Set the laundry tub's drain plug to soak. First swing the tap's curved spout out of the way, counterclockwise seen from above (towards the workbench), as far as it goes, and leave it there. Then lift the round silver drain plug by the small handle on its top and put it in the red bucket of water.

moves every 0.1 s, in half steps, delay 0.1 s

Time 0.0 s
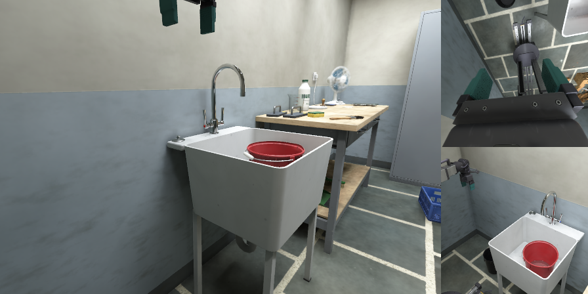C515 R483465382500600500566500575094e504417369

hold
B504500500
B516500500
B531500500
B545500499
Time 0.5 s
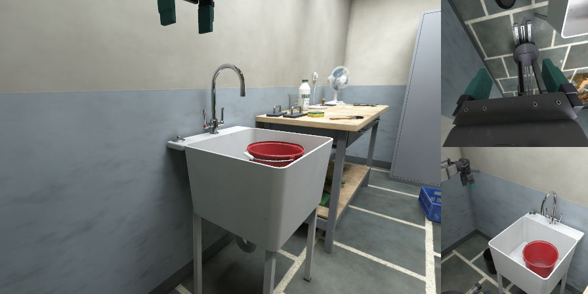C515 R481465384500600500566500575094e503417371

B555500499
B559500500
B557500500
B550500499
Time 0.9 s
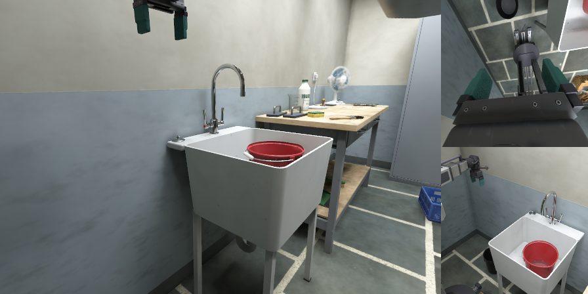C515 R463465400500600500566500575094e486417385

B541500499
B526500500
B511500500
hold
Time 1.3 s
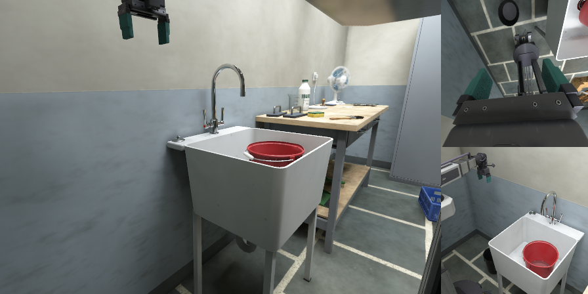C515 R451466411500600500566500575094e472417398

hold
hold
hold
hold
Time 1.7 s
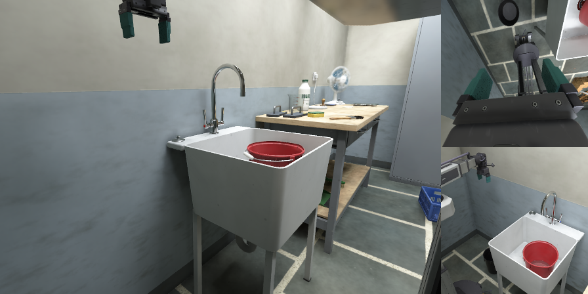C515 R452465410500600500566500575094e473417397

hold
hold
R500506500
R500514500e500514500
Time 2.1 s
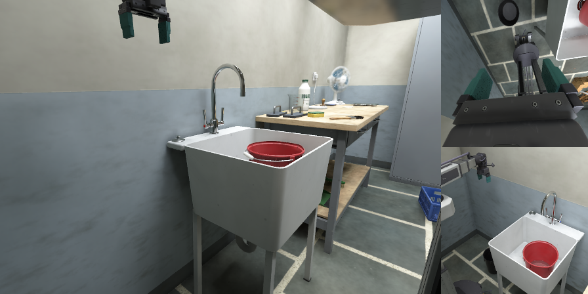C515 R452466410500600500566500575094e473417397

R500524500e500524500
R500534500e500534500
R500544500e500542500
R500552500e500546500
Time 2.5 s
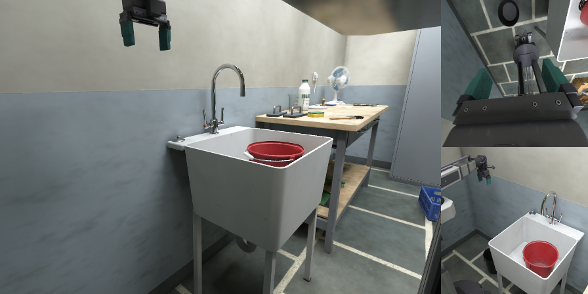C515 R452472410500600500566500575094e473424397

R500558500e500546500
R500558500e500546500
R500558500e500544500
R500558500e500546500
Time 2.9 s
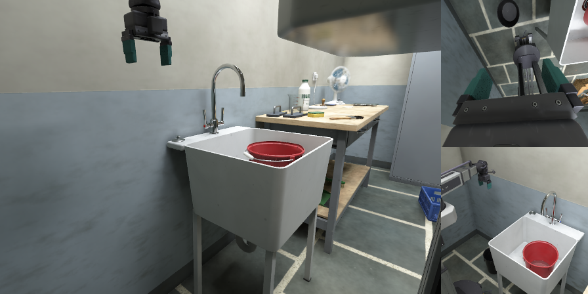C515 R452481410500600500566500575094e473431397

R500558500e500544500
R500558500e500546500
R500558500e500544500
R500558500e500546500
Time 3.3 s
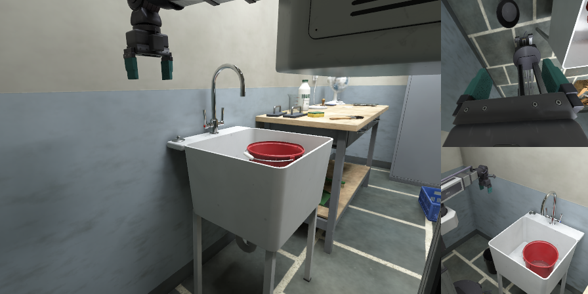C515 R452491410500600500566500575094e473441397

R500558500e500546500
R500558500e500544500
R500560500e500546500
R500558500e500546500
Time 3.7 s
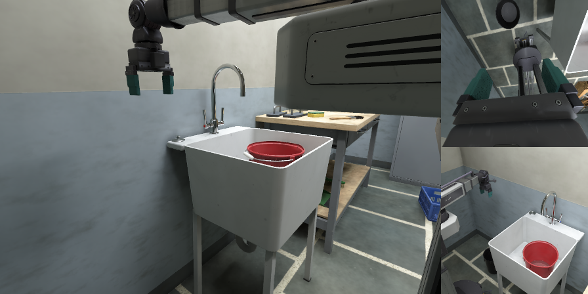C515 R452501410500600500566500575094e473451397

R500560500e500546500
R500560500e500546500
R500558500e500544500
R500558500e500546500
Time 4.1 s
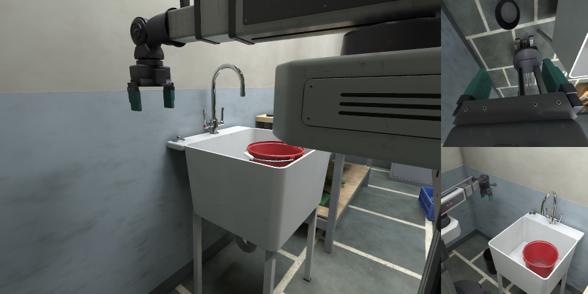C515 R452511410500600500566500575094e473461397

R500560500e500546500
R500558500e500544500
R500552500e500546500
R500542500e500542500
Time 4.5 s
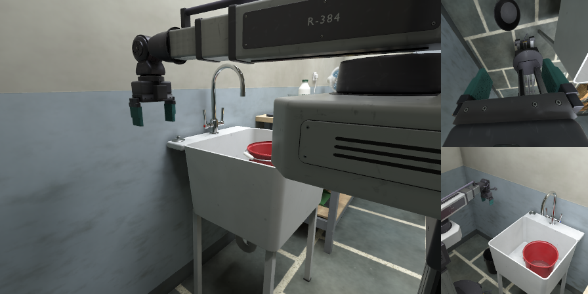C515 R452521410500600500566500575094e473471397

R500528500e500528500
R500514500e500514500
hold
hold
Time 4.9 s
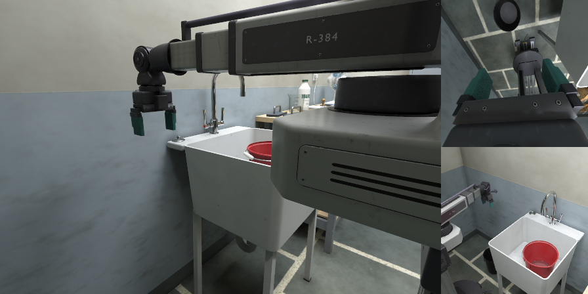C515 R452527410500600500566500575094e473478397

R502498502500500500462
R510498512502502500500
R519500526504504502500
R537500547508506504500
R553500565514508506500
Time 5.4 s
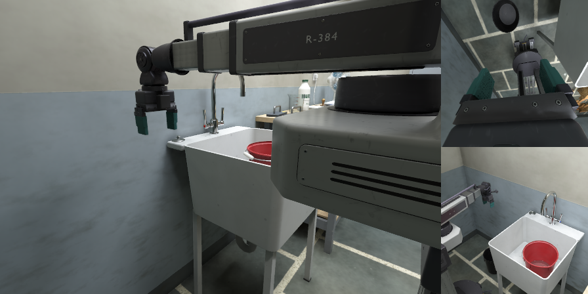C515 R454526413499600501567499574082e475477399

R564498579518512508500
R570496585522516510500
R572492589526518510500
R570488589528518513500
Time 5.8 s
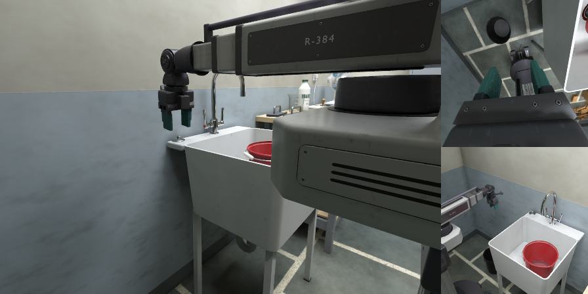C515 R466526428494599513573496568056e488478406

R568486589528520513500
R568482591530522515500
R566478589530522513500
R564476589530522513500
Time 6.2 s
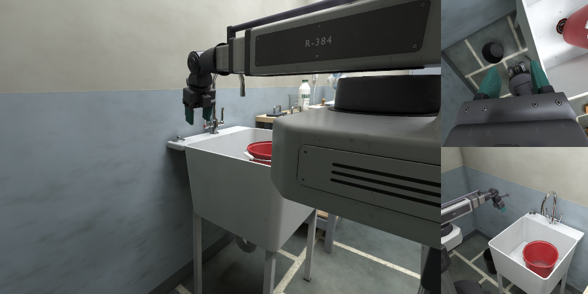C515 R481523447488594533583491555056e503478412

R564474589532522515500
R564472589532522515500
R562468589530520513500
R562464591530522513500
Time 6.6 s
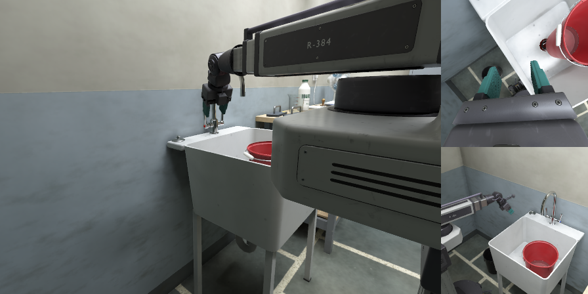C515 R494518466485583554591490540056e515478419

R562464593530522513500
R562464595530520513500
R560464593528518513500
R560464595526518512500
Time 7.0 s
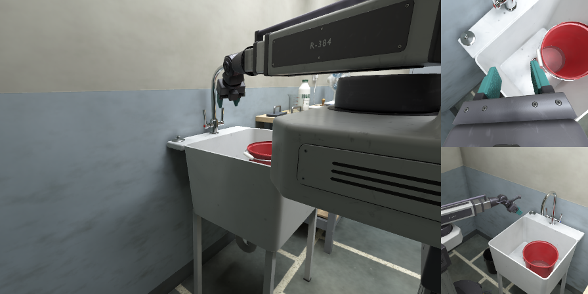C515 R507511485487570571597493524056e524477428

R554468595524518510500
R550470595522516510500
R544474587518512508500
R536480579514510506500
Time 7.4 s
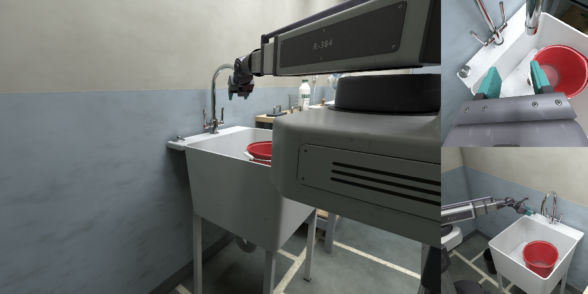C515 R518505505492556582599498512056e531477441

R527488571510506502500
R519494562
R511496550
R505498540
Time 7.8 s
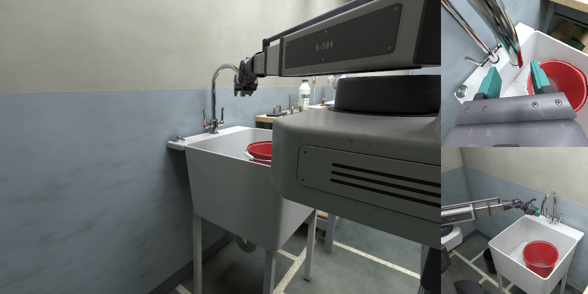C515 R525502521494550586600499507056e534478456

R501498528
R500500518
hold
R500500502
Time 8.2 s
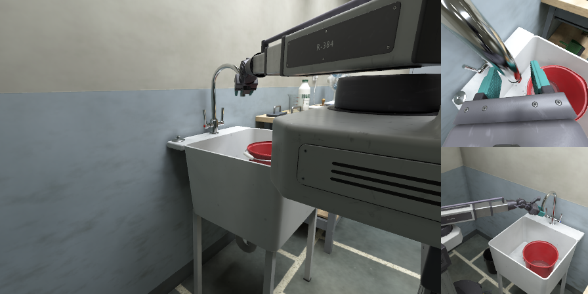C515 R525502527494550586600499507056e534477460

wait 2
R498500500500500502460
R498500500500500502460
R498500500500500500460
R500500502
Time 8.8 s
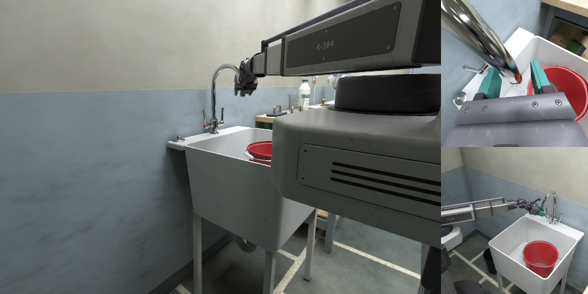C515 R525502527494550586600500507056e534477460

R506502508500494500500
R514502518500486500460
R523500534500474500460
R529500547500466500465
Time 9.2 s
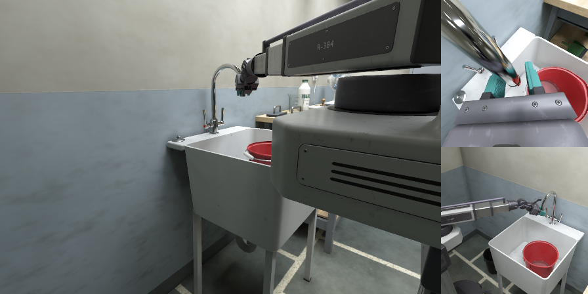C515 R527502529488551585599500514030e539477465

R533500555500462500500
R531500555500460500500
R525500556502460500500
R521500558502462500500
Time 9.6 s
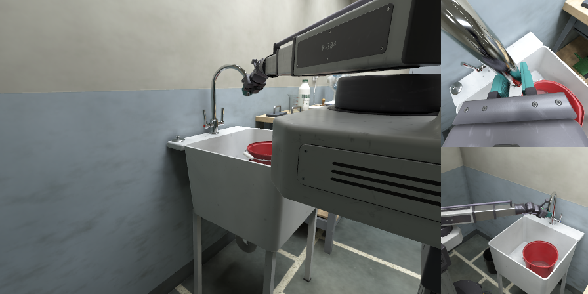C515 R532502541464550578591500542023e554478480

R517500560500462500500
R513500562500462500500
R507500564500464500500
R503500564500464500500
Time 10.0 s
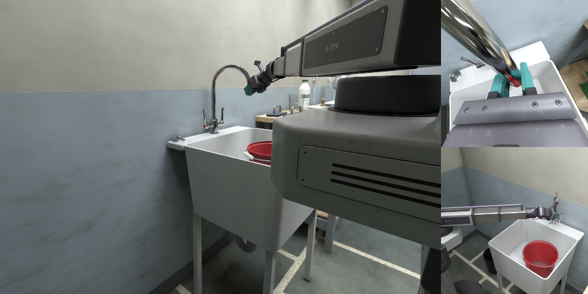C515 R534502552445550567577500563023e562478494

R497500564500464500500
R493500560500464500500
R491500552500470500500
R491500538500478498500
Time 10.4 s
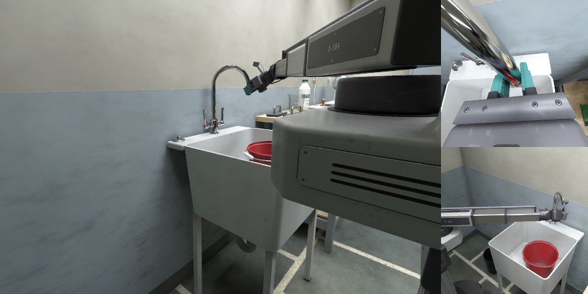C515 R533502566427550547554500584023e569478520

R493500528500484498500
R496500520500490498500
R496500514500494500500
R498500510500496500500
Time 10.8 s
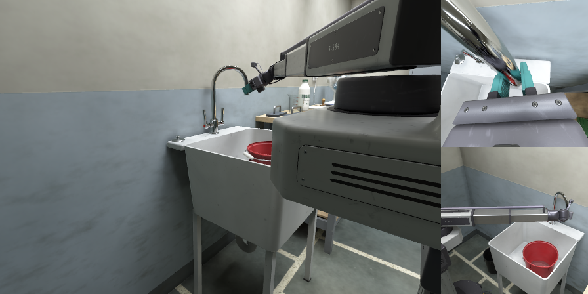C515 R532502571422550538544500590023e569478528

R498500506500498500500
hold
hold
hold
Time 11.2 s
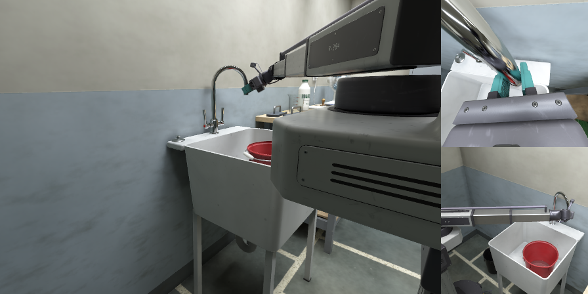C515 R531502572421550536542500591023e569478530

R500500502
R500500506
R498500508
R500502502500500500500
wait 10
R500500500500500500525
hold
hold
hold
hold
R500500500
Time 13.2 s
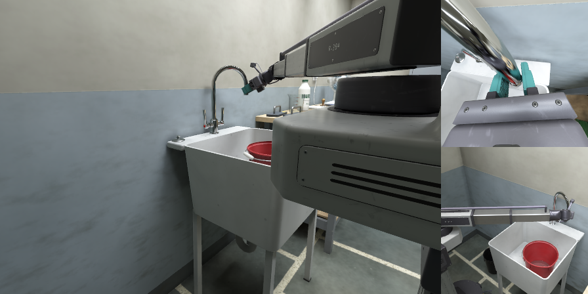C515 R532502572421550536542500591035e569478530

hold
hold
R506500498
R520500492500502500500
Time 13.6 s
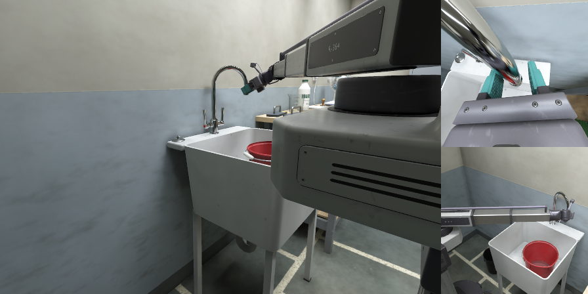C515 R532502572421550536542500591048e570478529

R540500483
R565500469
R565502453500502498500
R535508435496504496500
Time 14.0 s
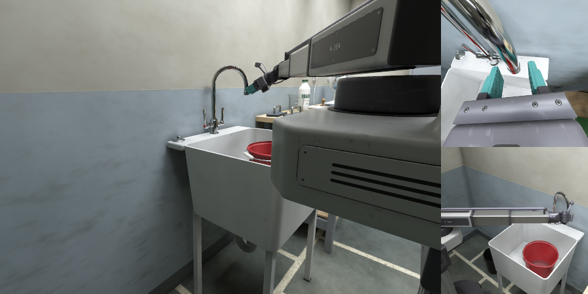C515 R542502568422550537543500590048e579478523

R489512424494506494500
R449514423494508492500
R425518427494510490500
R413520430492512488500
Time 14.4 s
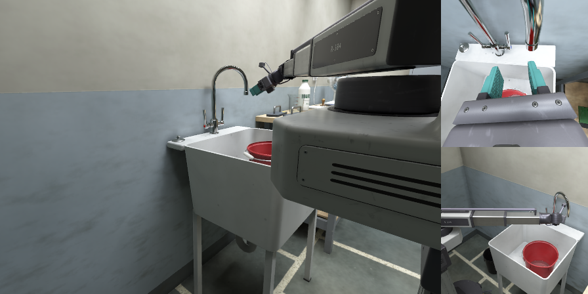C515 R540504554425554539547501588048e575478510

R413520434492512488500
R413520436492512488500
R411520438490514488484
R411520440490514488500
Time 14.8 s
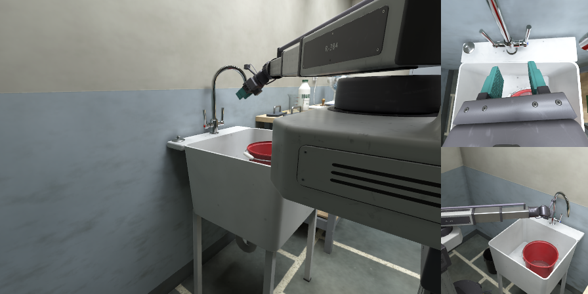C515 R519509538435563542556501583048e550478491

R409520440490514488500
R407518440490514488500
R407518442492512488500
R409516444492512488500
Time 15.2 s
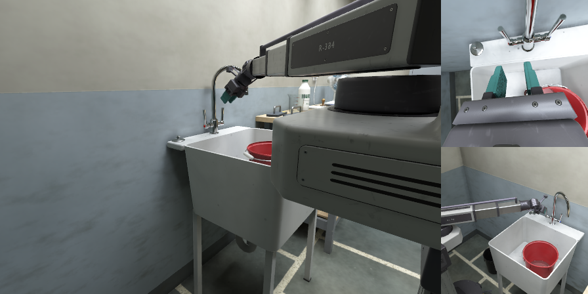C515 R502512527445571544563502577032e535478481

R405514444492512490500
R405514448492510490500
R403512450492508492500
R405508456494508494500
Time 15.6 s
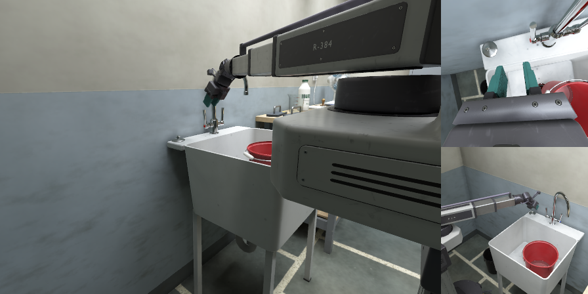C515 R480516514455578544570500571032e509478468

R407506464496506496500
R414502474
R428500487
R440500499500498500500
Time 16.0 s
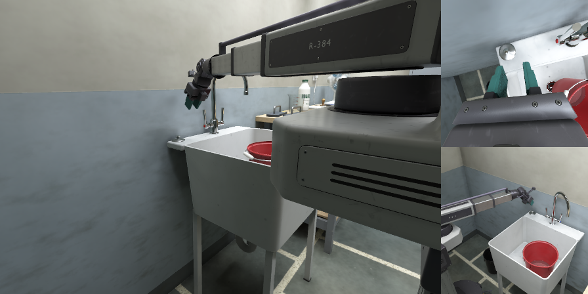C515 R463517508459580544573500568032e496478464

R456500507
R472500509
R484500510
hold
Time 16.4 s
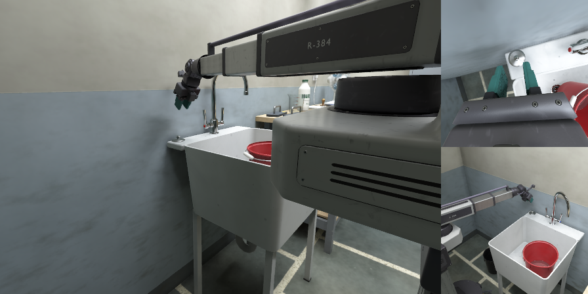C515 R453517508459580544573500569032e487478466

hold
hold
hold
hold
R500506500
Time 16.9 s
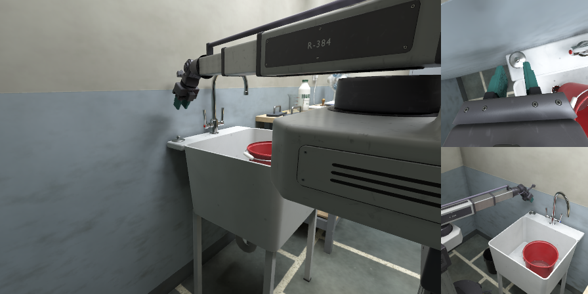C515 R453517509459580544572500569032e486478466

R500516500e500518498
R500530500e500530498
R500544500e498540500
R500554500e496546502
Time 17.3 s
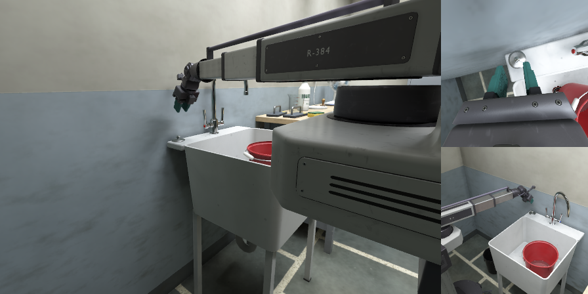C515 R453522509459580543572500569032e486483467

R500560500e496546504
R500556500e498546502
R500556500e498544500
R500554500e500546500
